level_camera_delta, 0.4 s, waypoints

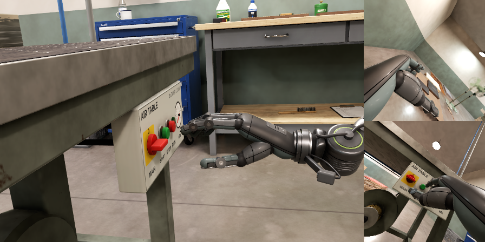R 38 249 629, -83 53 19, -52 -85 12, 45, tips 73 69 131, 29 136 142, 4 129 153, -17 113 148, -38 96 130. L 663 105 -464, -88 8 -46, -45 8 89, 114, tips 18 13 147, 25 -124 148, 5 -124 149, -15 -125 145, -33 -123 122. Camera 864, -2 25 97, 100 6 0

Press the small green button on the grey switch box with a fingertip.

R500500500500500500487t495552459i504532477m502546476r497555473l491544477 L500500500500500500500
